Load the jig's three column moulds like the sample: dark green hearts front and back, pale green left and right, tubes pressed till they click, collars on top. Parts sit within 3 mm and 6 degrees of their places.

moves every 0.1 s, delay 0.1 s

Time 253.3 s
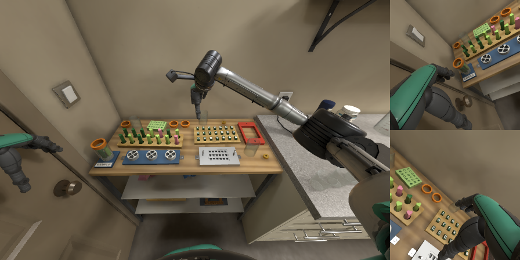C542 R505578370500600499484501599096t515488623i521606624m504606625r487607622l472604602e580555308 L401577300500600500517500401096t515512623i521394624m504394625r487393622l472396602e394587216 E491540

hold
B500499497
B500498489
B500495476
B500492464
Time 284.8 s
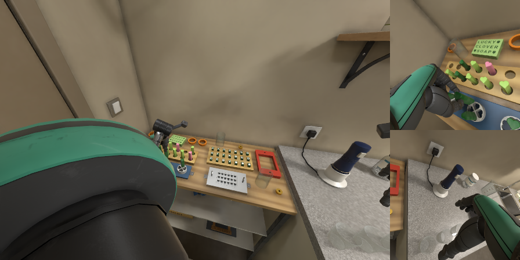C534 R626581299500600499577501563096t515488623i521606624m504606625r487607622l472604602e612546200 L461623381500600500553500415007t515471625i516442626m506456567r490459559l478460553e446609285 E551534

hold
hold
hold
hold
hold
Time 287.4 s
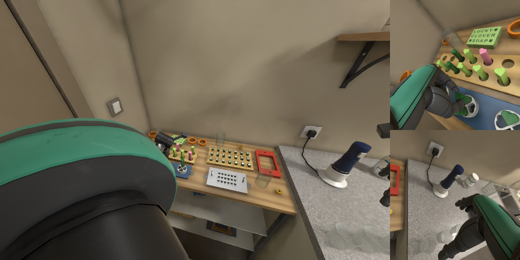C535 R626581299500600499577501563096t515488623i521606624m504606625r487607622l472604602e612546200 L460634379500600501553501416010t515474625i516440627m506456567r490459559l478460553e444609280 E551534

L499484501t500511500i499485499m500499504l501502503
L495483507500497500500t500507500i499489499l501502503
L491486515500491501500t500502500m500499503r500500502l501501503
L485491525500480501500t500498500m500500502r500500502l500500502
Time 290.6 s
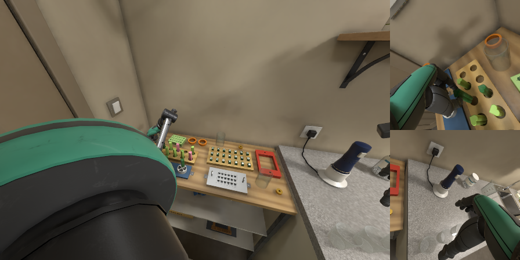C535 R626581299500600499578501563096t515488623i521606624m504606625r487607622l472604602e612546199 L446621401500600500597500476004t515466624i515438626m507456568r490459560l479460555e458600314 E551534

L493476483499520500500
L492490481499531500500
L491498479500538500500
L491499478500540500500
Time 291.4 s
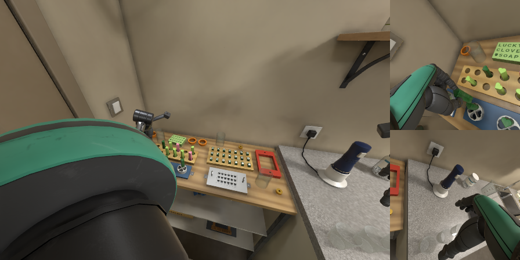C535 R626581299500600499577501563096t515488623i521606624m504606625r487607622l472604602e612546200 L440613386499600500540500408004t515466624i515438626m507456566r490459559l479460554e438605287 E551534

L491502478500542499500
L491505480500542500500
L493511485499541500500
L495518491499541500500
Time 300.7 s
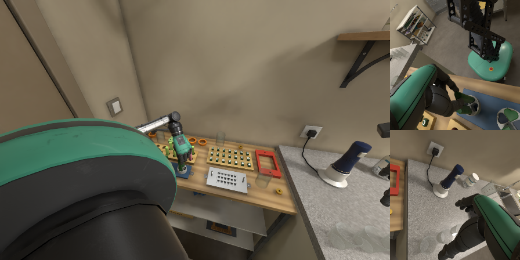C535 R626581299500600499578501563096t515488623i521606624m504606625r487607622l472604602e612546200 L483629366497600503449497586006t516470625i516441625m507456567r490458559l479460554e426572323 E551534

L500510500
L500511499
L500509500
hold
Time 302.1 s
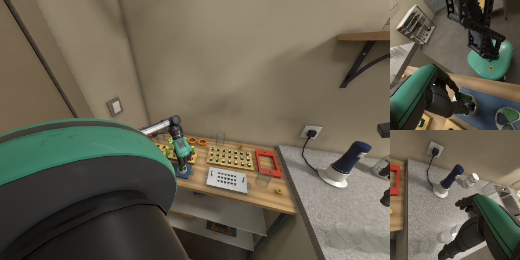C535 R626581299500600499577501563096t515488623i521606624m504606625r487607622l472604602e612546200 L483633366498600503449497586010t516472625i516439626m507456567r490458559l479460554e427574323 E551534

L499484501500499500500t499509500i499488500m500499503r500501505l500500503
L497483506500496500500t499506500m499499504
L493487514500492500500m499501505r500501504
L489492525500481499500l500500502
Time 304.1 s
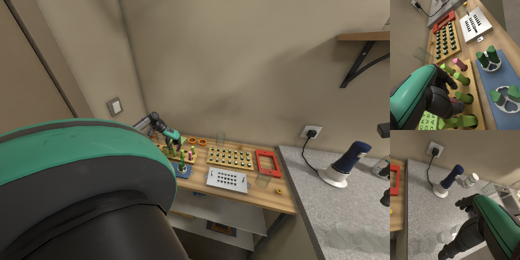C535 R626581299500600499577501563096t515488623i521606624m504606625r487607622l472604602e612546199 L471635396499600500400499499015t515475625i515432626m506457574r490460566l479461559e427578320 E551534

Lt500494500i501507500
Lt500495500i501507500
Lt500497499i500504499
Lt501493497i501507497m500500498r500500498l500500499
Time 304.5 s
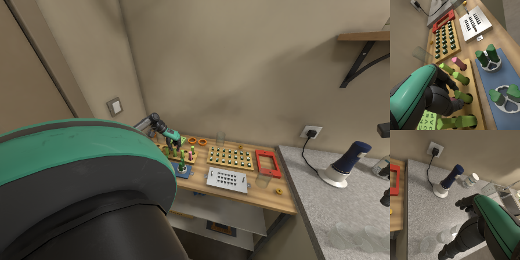C535 R626581299500600499577501563096t515488623i521606624m504606625r487607622l472604602e612546200 L471635396499600500400499499008t515470625i516438627m506457574r490460566l479461559e427578320 E551534

Lm500500497r500500497l500500497
Lt501491498i501508498m500500497
Lm500500497r500500497l500500498
Lm500500497r500500497l500500498
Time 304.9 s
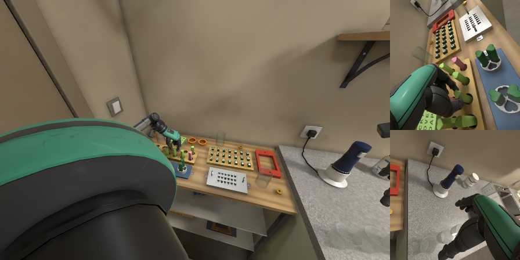C535 R626581299500600499577501563096t515488623i521606624m504606625r487607622l472604602e612546199 L471635396499600500400499499007t515470624i515439626m506457571r490460563l479460557e427578320 E551534

hold
Lt500494499i501506499m500500498
Lt500498500i500502500m500500501r500500501
Lt500501500i500499500l500500501
Lt500501500
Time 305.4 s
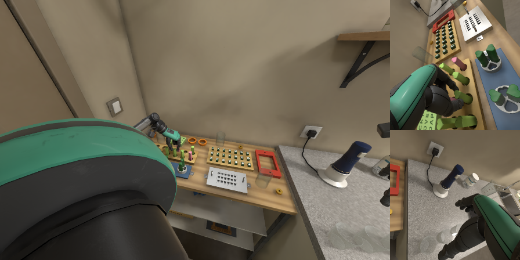C535 R626581299500600499577501563096t515488623i521606624m504606625r487607622l472604602e612546200 L471635396499600500400499499008t515471625i515438627m506456570r491460561l479460555e427578320 E551534

Lt500502499i500498499
Lt500502500i499497500
Lt500505500i499493500m500500501r500500501l500500501
Lt500506500i499492500m500500502r500500502l500500502
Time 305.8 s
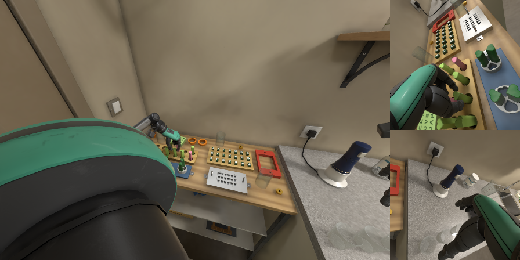C535 R626581299500600499578501563096t515488623i521606624m504606625r487607622l472604602e612546199 L471635396499600500400499499013t515474625i515434626m506456571r491460562l478460556e427578320 E551534

Lt500504499i500495499m500500502
Lm500500502r500500502l500500502
Lm500500502r500500502
hold
Ll501500501
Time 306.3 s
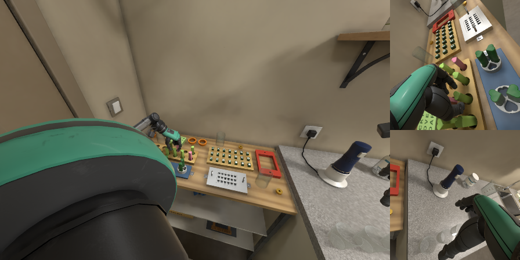C535 R626581299500600499578501563096t515488623i521606624m504606625r487607622l472604602e612546200 L471635396499600500400499499020t515478624i515429625m507456574r491460565l479461559e427578320 E551534

Lt500500501
hold
Lr499500501
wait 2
L499500501500502499500t500494500i500505500
L499500501500503499500
Lt500494500i500505500
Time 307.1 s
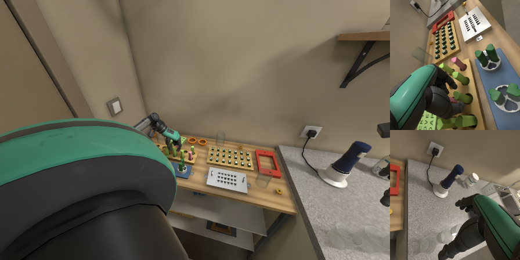C535 R626581299500600499577501563096t515488623i521606624m504606625r487607622l472604602e612546200 L471635397500600500400500501014t515473625i515433625m507456574r490460566l479460559e427578320 E551534

Lt500495500i500505500
Lt500495500i500505500
Lt500495500i500505500
Lt500497499i500502499
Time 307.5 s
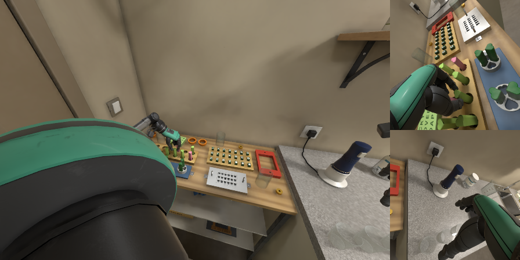C535 R626581299500600499578501563096t515488623i521606624m504606625r487607622l472604602e612546200 L471635397500600500400500501007t515469625i515437626m507456574r490460566l479461559e427578320 E551534

Lt501494498i501506498m500500498r500500498l500500498
Lm500500497r500500497
Lt501493498i501507498m500500497l500500497
Lm500500497r500500497
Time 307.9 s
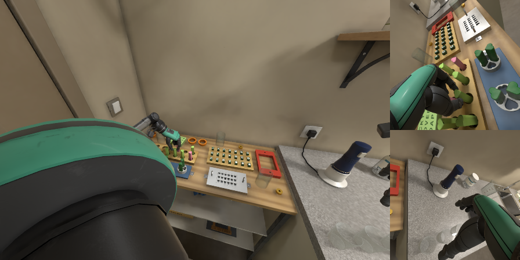C535 R626581299500600499577501563096t515488623i521606624m504606625r487607622l472604602e612546199 L471635397500600500400500501007t515468624i515437625m507456571r490460564l479460557e427578320 E551534

Lm500500497r500500497l501500498
Li501506499m500500497l501499498
hold
Lt500495499i500505499r500499499l500500499
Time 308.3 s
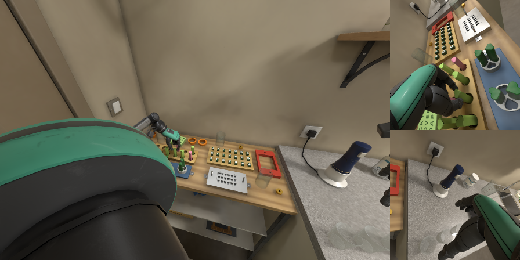C535 R626581299500600499578501563096t515488623i521606624m504606625r487607622l472604602e612546200 L471635397500600500400500501007t515468624i515437626m507456568r490460561l479460555e427578320 E551534

Lt500499500i500502500r500499500l500501500
Lt500501500i500500499m500500501r500500501l500501501
Lt500501500i500499500
Lt500502500i500498500
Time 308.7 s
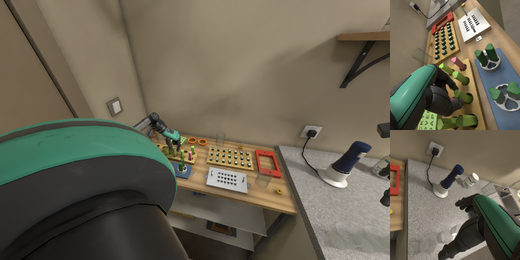C535 R626581299500600499577501563096t515488623i521606624m504606625r487607622l472604602e612546200 L471635397500600500400500501009t515470625i515436625m507456568r490460561l478461555e427578320 E551534

Lt500502500i500497500
Lt500506500i500494500m500500501l500500501
Lt500506500i500495500m500500502r500500502l500500502
Lm500501503
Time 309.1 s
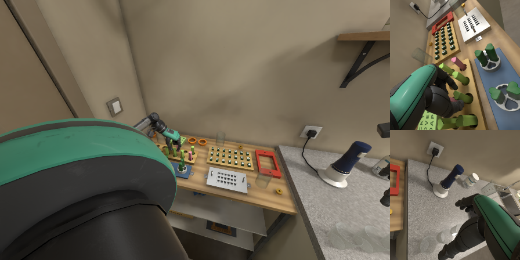C535 R626581299500600499577501563096t515488623i521606624m504606625r487607622l472604602e612546200 L471635397500600500400500501017t515475625i515431626m507456570r490460562l478461556e427578320 E551534

Lm500501503r500500502l501500502
Lm499500502r500500502
Lm499500502r500500502l500500502
Lr500500502l500500501
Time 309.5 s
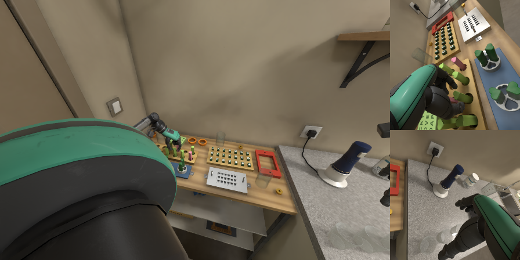C535 R626581299500600499577501563096t515488623i521606624m504606625r487607622l472604602e612546200 L471635397500600500400500501019t515477625i515430626m506457573r490460565l479461559e427578320 E551534

hold
hold
Lm500499501
hold
hold
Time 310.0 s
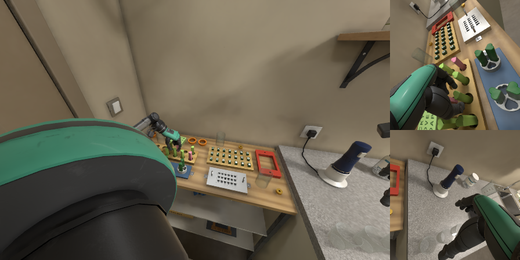C535 R626581299500600499577501563096t515488623i521606624m504606625r487607622l472604602e612546200 L471635397500600500400500501019t515477625i515429626m506457574r490460566l478461559e427578320 E551534

L501499500500503500500t501494500i500506500
L501499501500505500500
L501499501500504500500t500494500i500506500
L500500500500502500500t500495500i500506500
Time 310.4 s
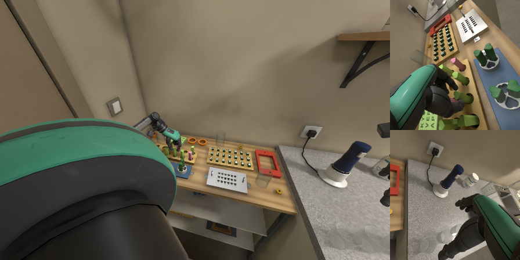C535 R626581299500600499577501563096t515488623i521606624m504606625r487607622l472604602e612546200 L471635397500600500400500506011t515471625i516435626m506456574r490460566l478461559e428577322 E551534

Lt500495500i500506500
Lt500499500
Lt500495498i500505498m500500499r500500499
Lt500493498i501506498m500500497r500500497l501500498
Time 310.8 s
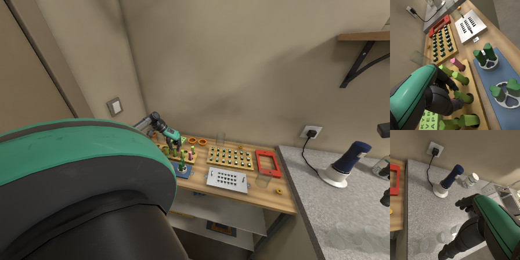C535 R626581299500600499577501563096t515488623i521606624m504606625r487607622l472604602e612546200 L471635397500600500400500507008t515470625i515438626m506456574r490460566l478461559e428577322 E551534

Lt500490498i501507498
Lm500500497r500500497l501500497
Lt501492498m500500497r500500497
Li501508498m500500497l500500498
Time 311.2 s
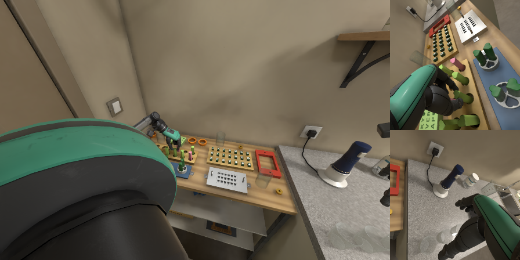C535 R626581299500600499578501563096t515488623i521606624m504606625r487607622l472604602e612546200 L471635397500600500400500507007t515469625i515438626m506456571r490460562l479461556e428577322 E551534

hold
Lm500500497r500499498l500499498
hold
L500497500
L500494500
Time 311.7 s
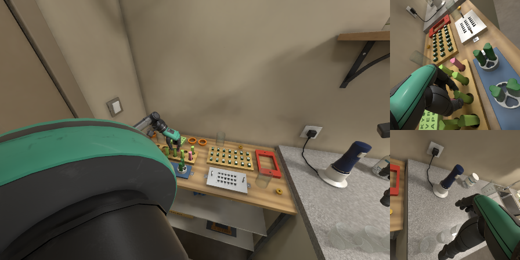C535 R626581299500600499578501563096t515488623i521606624m504606625r487607622l472604602e612546200 L471635397500600500400500507007t515469625i515438626m506456567r490459560l479460554e428577322 E551534

L500490500
L500484500e494492500
L500470500
L499457499
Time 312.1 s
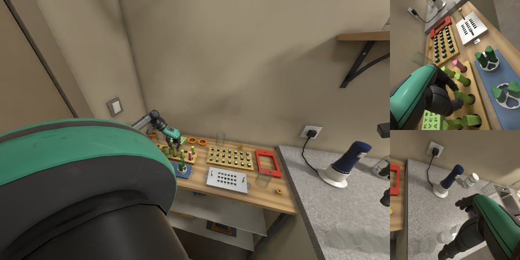C535 R626581299500600499577501563096t515488623i521606624m504606625r487607622l472604602e612546199 L471630397500600500400500507007t515469625i515438626m506456567r490459559l479460554e426574322 E551534

L495455494500497500500
L490461489500492500500
L485477483499481500500
L480490479499469500500
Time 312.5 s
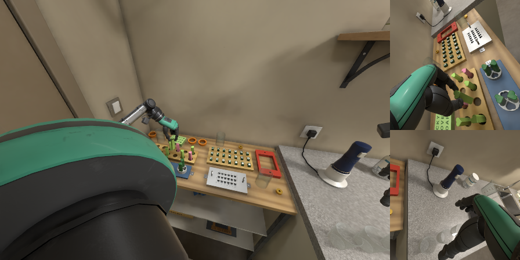C535 R626581299500600499577501563096t515488623i521606624m504606625r487607622l472604602e612546199 L468613394500600501400500499007t515469625i515438626m506456567r490459559l479460554e420574315 E551534

L476498475500462500500
L475499474500460500500
L477502474500459500500
L480507476500459500500
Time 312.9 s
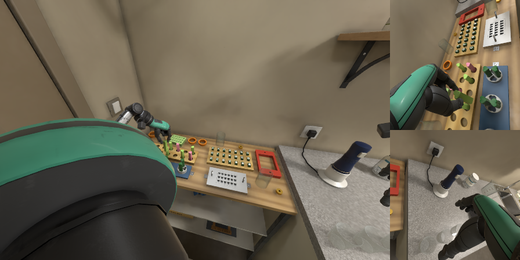C535 R626581299500600499577501563096t515488623i521606624m504606625r487607622l472604602e612546200 L459612384500600500415500447007t515469625i515438626m506456567r490459559l479460554e414584292 E551534

L487518483500459500500
L495528491499460500500
L501530497499464500500
L503525500500471500500
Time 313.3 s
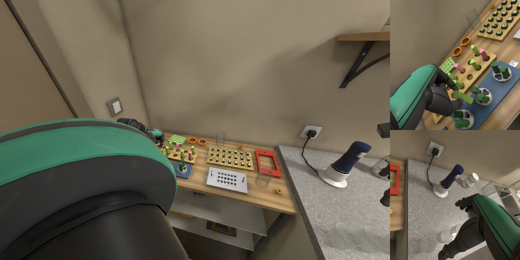C534 R626581299500600499578501563096t515488623i521606624m504606625r487607622l472604602e612546200 L454620378500600500458500409007t515469625i515438626m506456567r490459559l479460554e417592278 E551534

L502515500500482500500
hold
hold
hold
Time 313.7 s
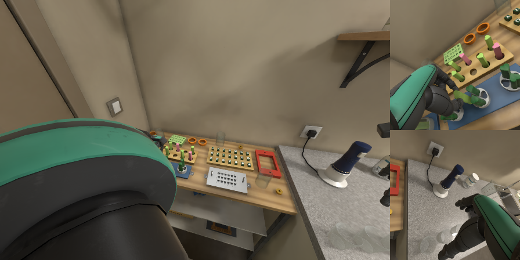C535 R626581299500600499577501563096t515488623i521606624m504606625r487607622l472604602e612546200 L454626377500600500479500402007t515469625i515438626m506456567r490459559l479460554e420594276 E551534

hold
L501504499501500496500
L502507497502499493500
L502507497502499494500
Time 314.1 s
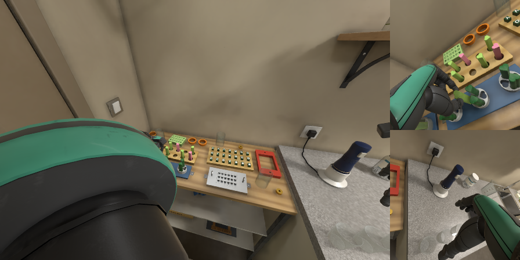C535 R626581299500600499577501563096t515488623i521606624m504606625r487607622l472604602e612546199 L455627377505600501479502402007t515469625i515438626m506456567r490459559l479460554e421595273 E551534

L501505499
L500505500
L500506500
L500509500
